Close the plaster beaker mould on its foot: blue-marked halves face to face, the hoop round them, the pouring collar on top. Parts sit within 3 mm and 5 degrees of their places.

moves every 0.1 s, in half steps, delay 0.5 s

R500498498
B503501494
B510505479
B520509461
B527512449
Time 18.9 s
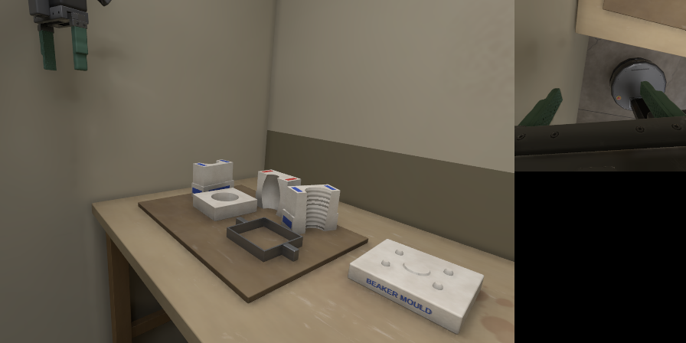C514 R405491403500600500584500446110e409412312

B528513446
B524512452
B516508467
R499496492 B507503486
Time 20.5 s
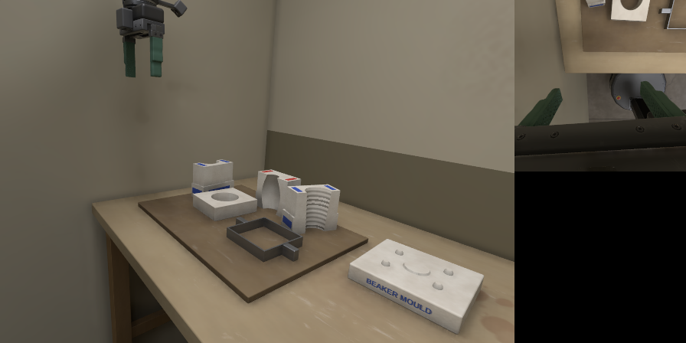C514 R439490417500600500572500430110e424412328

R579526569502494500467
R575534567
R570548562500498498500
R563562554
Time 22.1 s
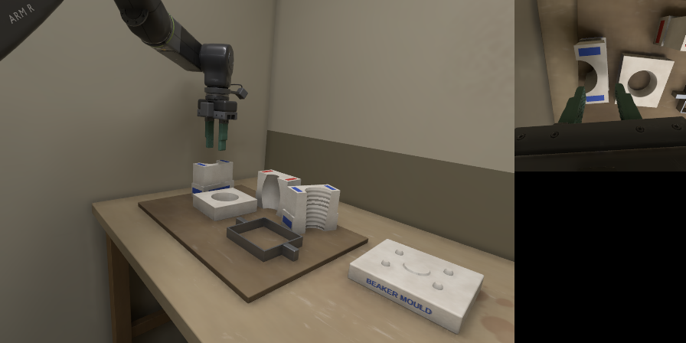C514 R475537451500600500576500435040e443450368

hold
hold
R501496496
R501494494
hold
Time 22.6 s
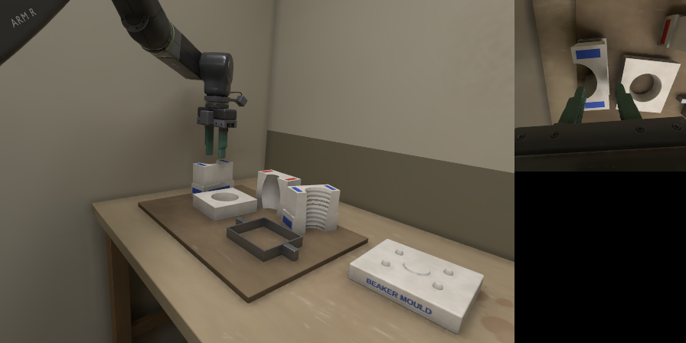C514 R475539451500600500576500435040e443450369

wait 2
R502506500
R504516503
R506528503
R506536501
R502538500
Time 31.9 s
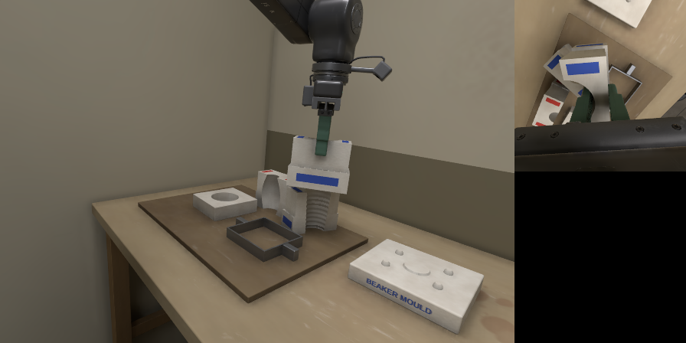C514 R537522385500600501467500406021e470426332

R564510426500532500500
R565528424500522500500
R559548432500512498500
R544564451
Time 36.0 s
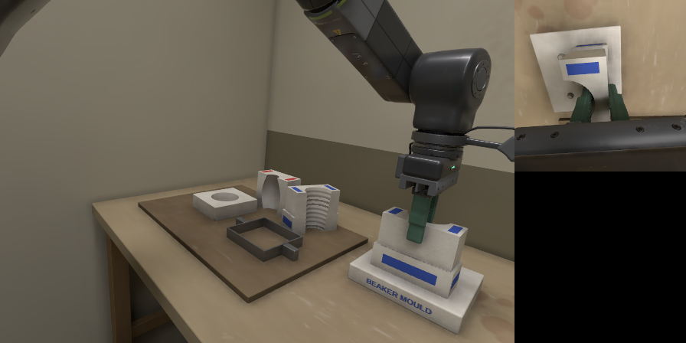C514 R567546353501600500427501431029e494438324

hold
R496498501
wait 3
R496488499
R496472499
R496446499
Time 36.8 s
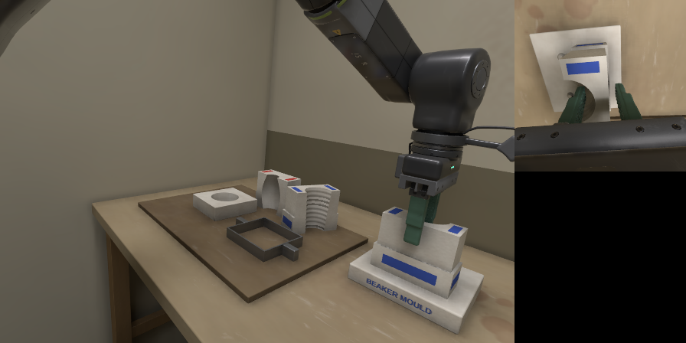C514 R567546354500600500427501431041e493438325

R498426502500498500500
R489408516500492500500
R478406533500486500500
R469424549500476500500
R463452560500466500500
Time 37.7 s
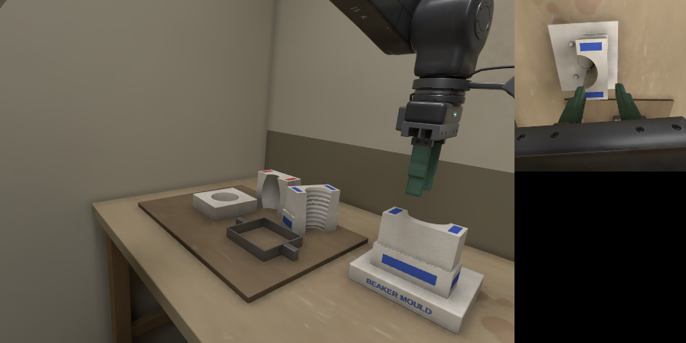C514 R564524358501600501433501426041e484429323

R460498566500460500500
R460500566500460500500
R460500566500462500500
R460504566500462502500
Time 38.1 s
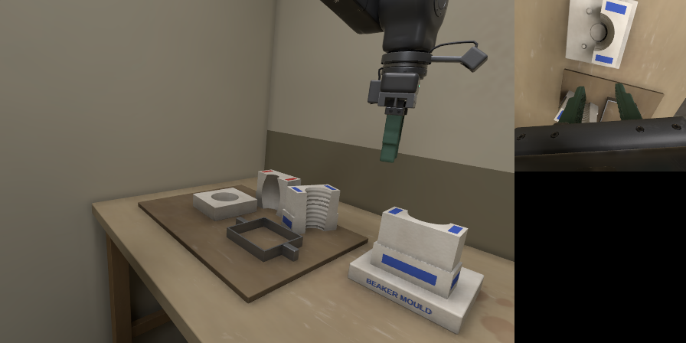C514 R555518372500600500457501410041e479429328

R460510564500460500500
R462520562500460500500
R465532559502462500500
R468544551502464500500
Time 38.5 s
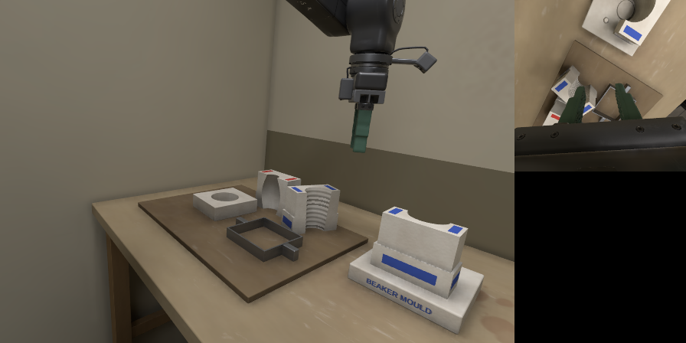C514 R547518387501600500485500401041e476431335

R475558538500468500500
R484564523500474500500
R492556511
R498538502502496500500
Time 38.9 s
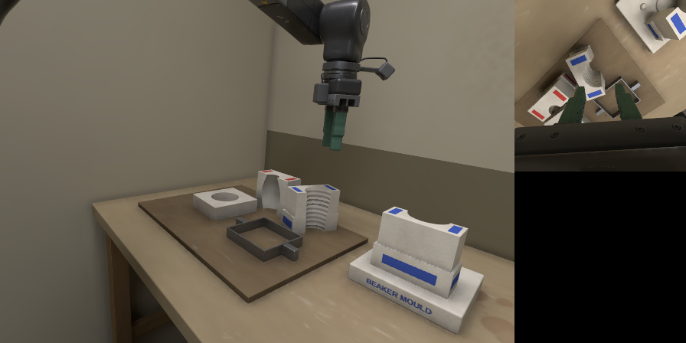C514 R539521401500600500514500401041e473435343

R498518498
hold
R498498498500500500500
hold
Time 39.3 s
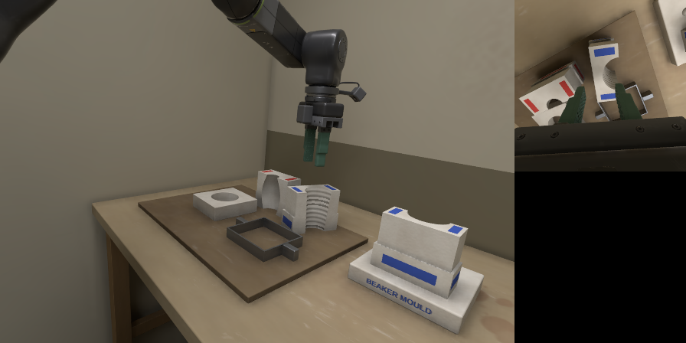C514 R534534409500600500535500406041e473441349

R500500498
R500506498
R501516496
R501528496
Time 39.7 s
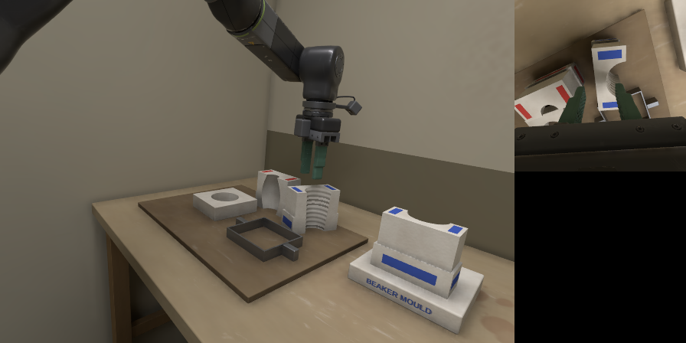C514 R534538409500600500536500407041e474442349

R501538496
R500540498
R500536498
R498528498
R498518498
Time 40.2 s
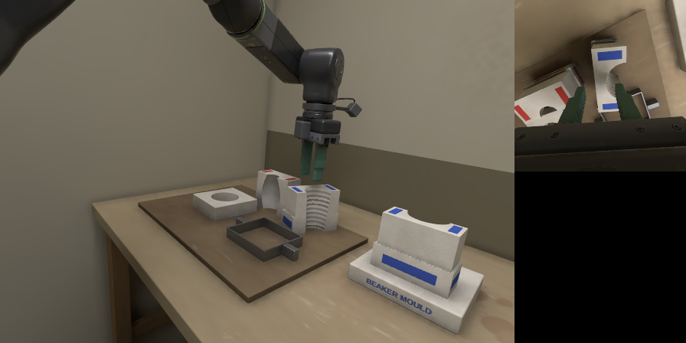C514 R534541409500600500536500407041e474443350

hold
R498502498
R498500498500500500460
hold
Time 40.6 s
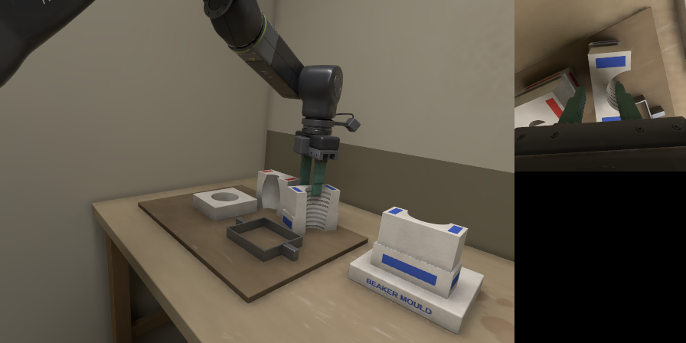C514 R535549408500600500536500407041e476447352

hold
hold
hold
hold
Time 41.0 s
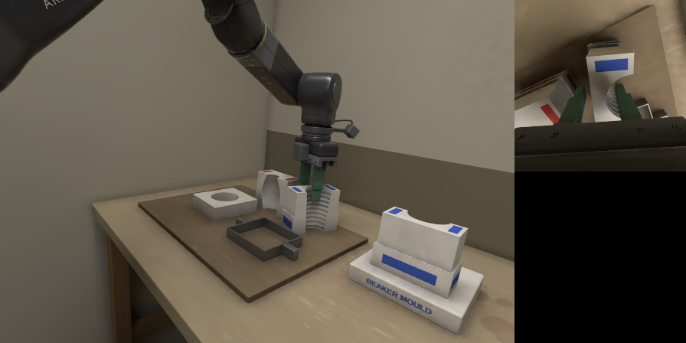C514 R535551408500600500536500407041e476447352

hold
hold
R502484498
R507470495
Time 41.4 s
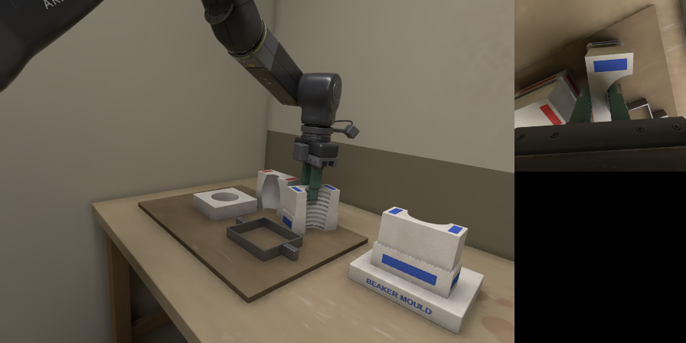C514 R535551408500600500536500407021e476447352

R527452485500506498500
R545442476500514498500
R558452470500524500500
R563468469500534500500
R563482469500538500500
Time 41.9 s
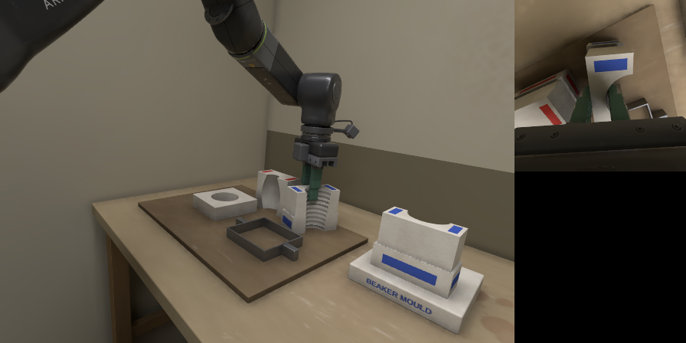C514 R535550408499600500536500407021e476446352

R561484468500540500500
R561488468500540500500
R561492468500538500500
R561494468500538498500
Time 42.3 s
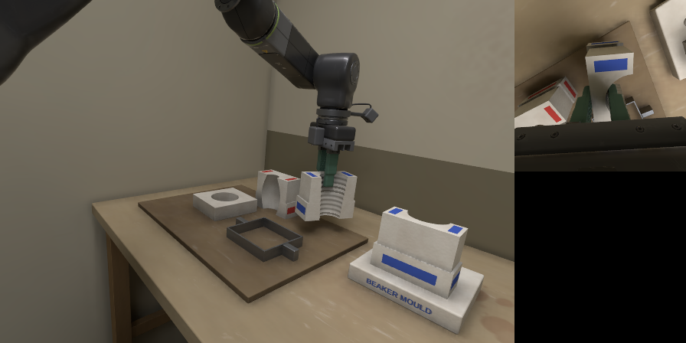C514 R545540403500600500523500403021e481446348

R561496468500540498500
R559496466500540500500
R557498464500538500500
R556498461500538500500
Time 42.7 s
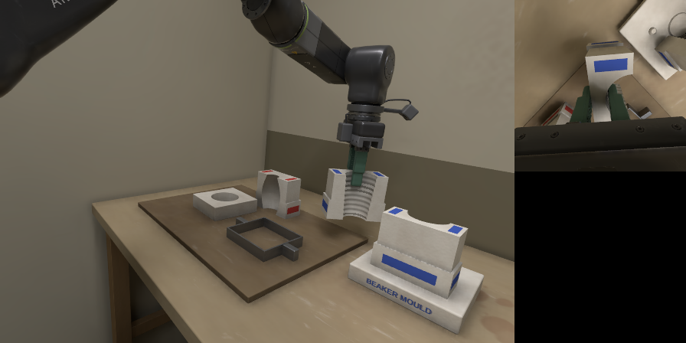C514 R559538397499600500493500400021e489451345

R552498459500538500500
R547500452500538498500
R537504444500538498500
R516506436500534500500
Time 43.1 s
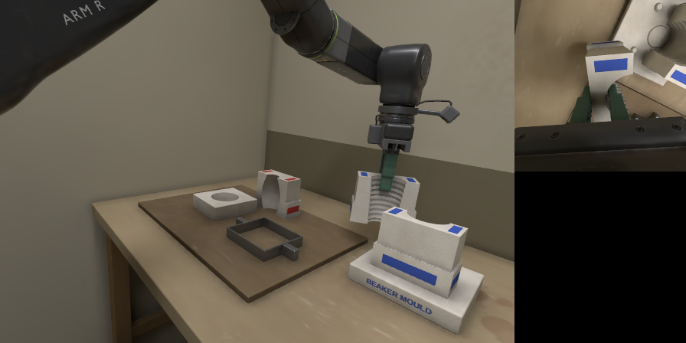C514 R572538390499600500465500406021e496457342

R498508435500526500500
R483506448498516500500
R479502468
R484500487
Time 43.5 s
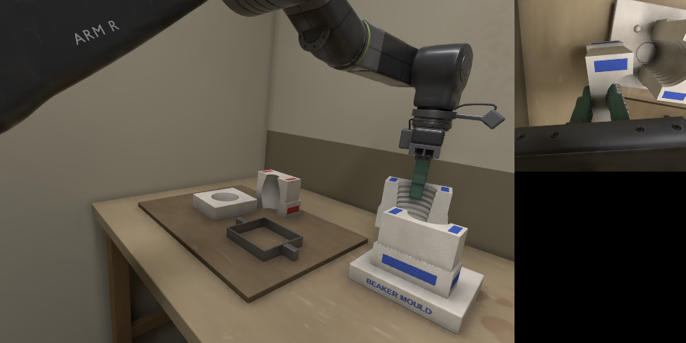C514 R583539381500600501440500420021e503461338

hold
hold
hold
R496496497
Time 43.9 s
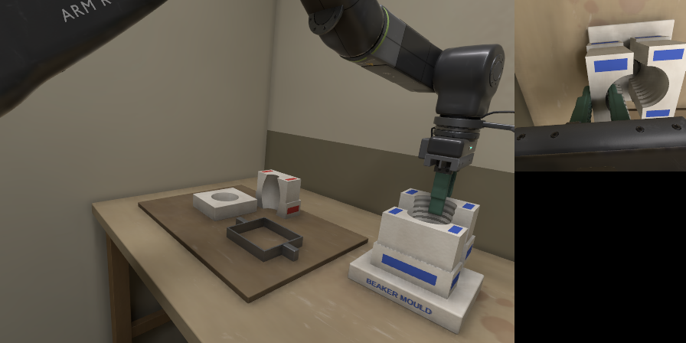C514 R583542369500600500427500432021e502454332

R494500497
R493504495
R492504497
R492504497
R492504497
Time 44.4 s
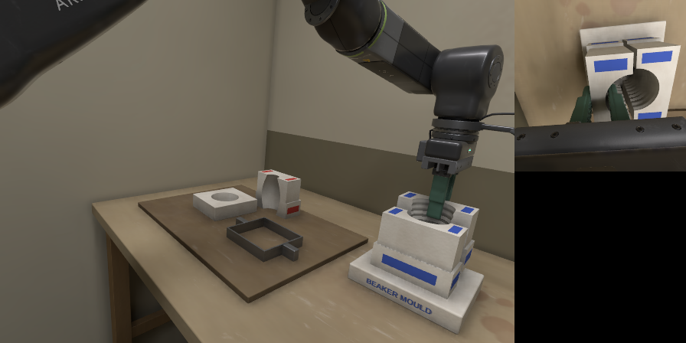C514 R582542368500600500427500432021e501453332

R494504497500500502500
R496504497
R498506498
R496508497
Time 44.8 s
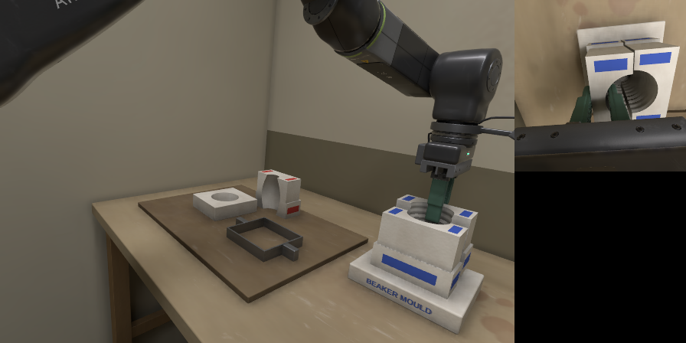C514 R581544367500600500427500431021e501452332

R498506500
R498500500500500498500
hold
hold
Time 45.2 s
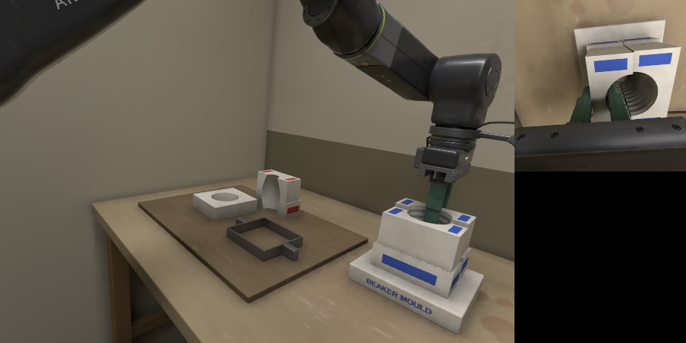C514 R581546367499600500427499431021e502453332

hold
R498496500
hold
hold
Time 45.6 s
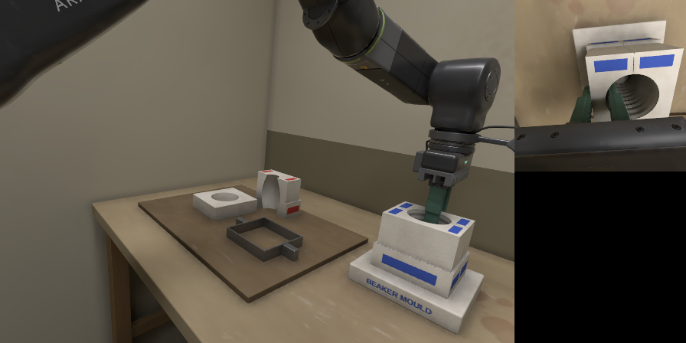C514 R580547366499600500427499431021e502453332

hold
hold
hold
hold
hold
R498498500500500500520
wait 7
R498488500
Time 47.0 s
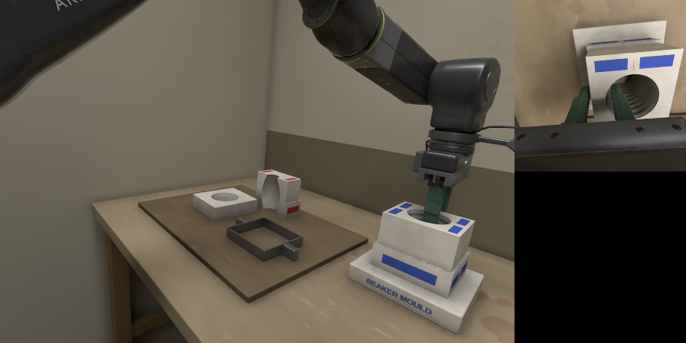C514 R580546367499600500427499431041e502453332

R498474500
R498450500
R496430499500500500540
R487412502500500498540
R472406507500500500540
R447416515500500500540
R423436519500500500540
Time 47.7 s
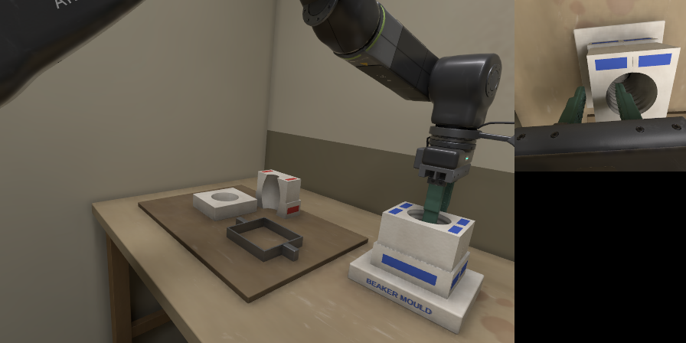C514 R580543367499600500427499431041e501451331

R405458521500502500529
R398474524
R396488526500502500500
R396496526500504500500
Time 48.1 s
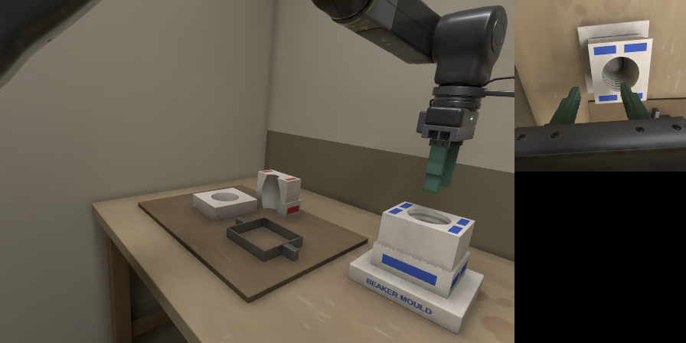C514 R577525368499600500427500431077e494441329

R394498525
R394498525500504500500
R396502526
R398510526500502502500
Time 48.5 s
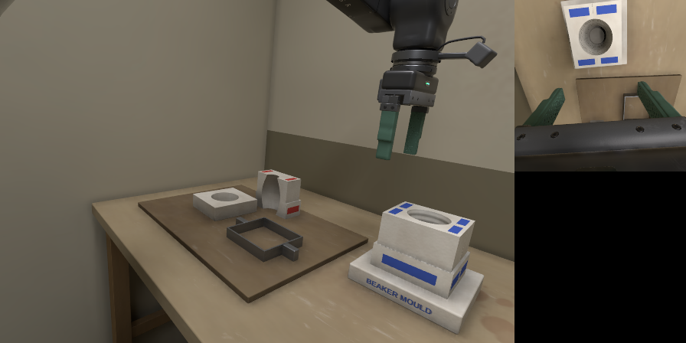C514 R557517373500600500427500432110e479428328

R400524524500502502500
R409540522
R428564515
R452586509
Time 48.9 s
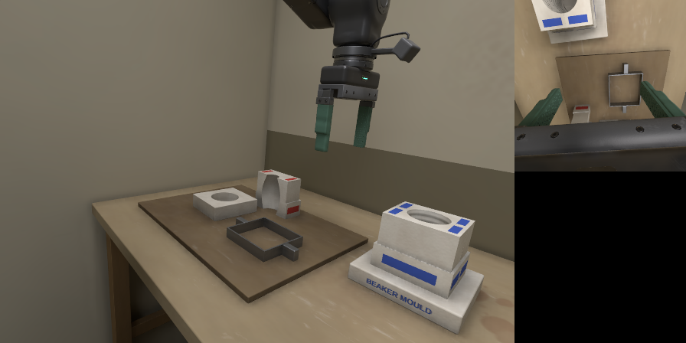C514 R534517378501600500425501434110e465420326

R475598506
R492600501
R498590498
R498576498
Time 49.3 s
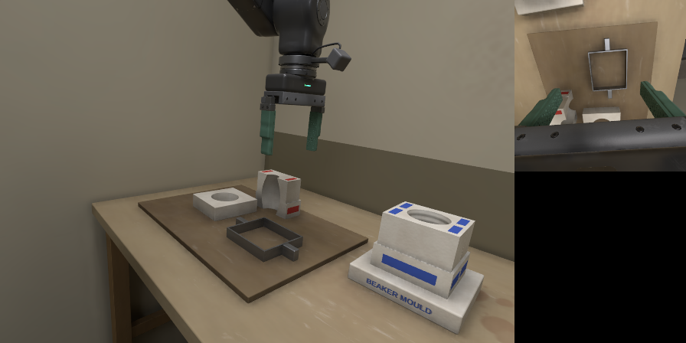C514 R514524384500600500424500435110e457418329

R498554498
R498534498
R500516498
hold
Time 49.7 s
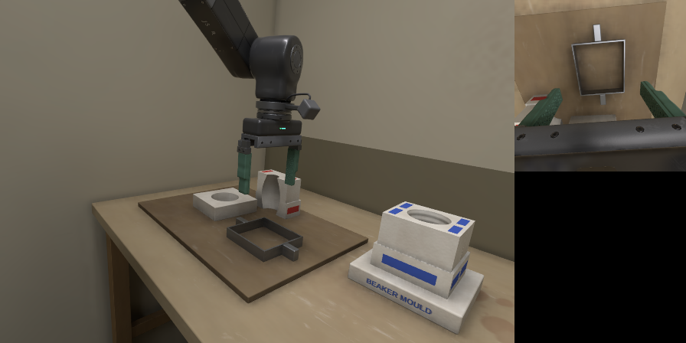C514 R510545385500600500424499435110e461425338

hold
hold
hold
hold
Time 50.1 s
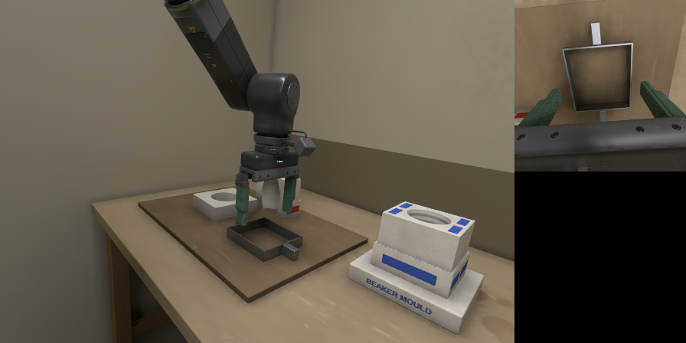C514 R509556385500600500424500435110e464429342

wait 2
R498510498
R499522496
R498536498
R500542498
R500536498
R498526498
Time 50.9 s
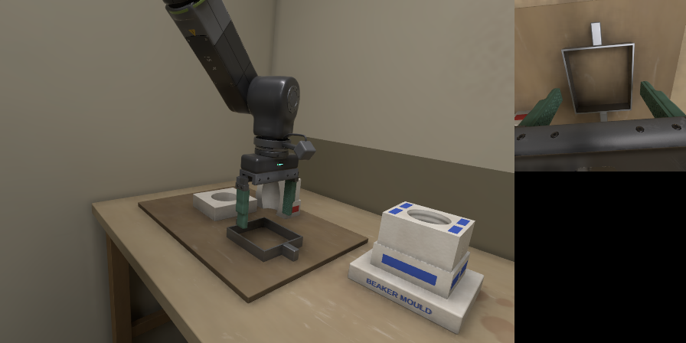C514 R510556385500600500424500435110e464430342

hold
R498504500
hold
R500498498500502500480
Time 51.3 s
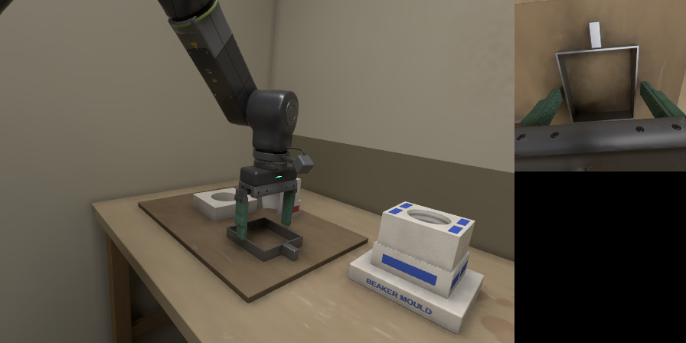C514 R510564385500600500424500435110e467434346

hold
hold
hold
hold
